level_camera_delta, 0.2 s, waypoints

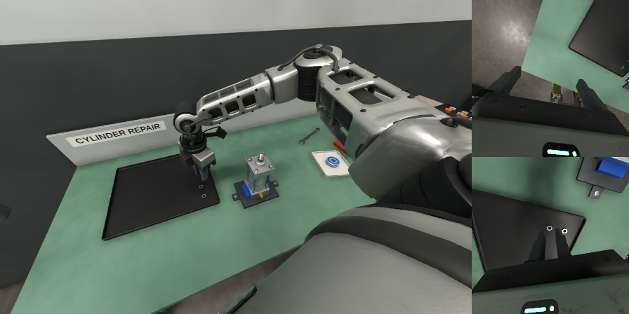R -112 404 325, -1 100 0, 73 1 -68, 20. L -409 225 77, 0 100 0, 84 0 54, 110. Base. Head -33 45. Camera 478, 0 71 71, 100 0 0

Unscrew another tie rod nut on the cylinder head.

R521477500500534500500 L500500500 E501500
